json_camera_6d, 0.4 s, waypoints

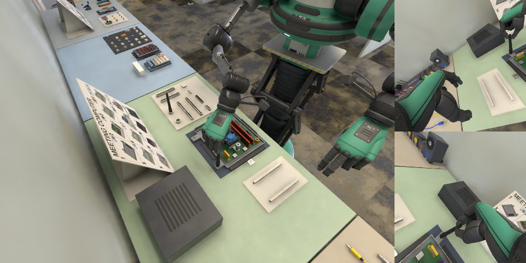R 72 58 683, 1 68 73, -56 61 -56, 0, tips 13 38 124, 18 57 125, 6 45 69, -10 42 62, -21 41 56. L 361 75 542, 4 61 79, 73 -56 39, 68, tips 15 -5 125, 23 -88 126, 6 -89 126, -10 -40 66, -21 -39 59. Base. Camera 703, -5 -61 -79
{"right": {"position": [0.072, 0.058, 0.683], "rotation": [0.829, 0.402, -0.388, -0.559, 0.614, -0.558], "gripper": 0.000, "thumb": [0.013, 0.038, 0.124], "index": [0.018, 0.057, 0.125], "middle": [0.006, 0.045, 0.069], "ring": [-0.010, 0.042, 0.062], "little": [-0.021, 0.041, 0.056]}, "left": {"position": [0.361, 0.075, 0.542], "rotation": [-0.679, -0.563, 0.471, 0.733, -0.556, 0.392], "gripper": 0.068, "thumb": [0.015, -0.005, 0.125], "index": [0.023, -0.088, 0.126], "middle": [0.006, -0.089, 0.126], "ring": [-0.010, -0.040, 0.066], "little": [-0.021, -0.039, 0.059]}, "base": [0.000, 0.000, 0.000]}

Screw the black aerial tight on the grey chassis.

{"right": {"position": [0.072, 0.058, 0.683], "rotation": [0.829, 0.402, -0.388, -0.559, 0.613, -0.558], "gripper": 0.003, "thumb": [0.018, 0.034, 0.124], "index": [0.015, 0.061, 0.125], "middle": [0.006, 0.045, 0.068], "ring": [-0.010, 0.042, 0.062], "little": [-0.021, 0.041, 0.055]}, "left": {"position": [0.361, 0.075, 0.542], "rotation": [-0.679, -0.563, 0.471, 0.733, -0.556, 0.392], "gripper": 0.068, "thumb": [0.015, -0.005, 0.125], "index": [0.023, -0.088, 0.126], "middle": [0.006, -0.089, 0.126], "ring": [-0.010, -0.040, 0.066], "little": [-0.021, -0.039, 0.059]}, "base": [0.000, 0.000, 0.000]}
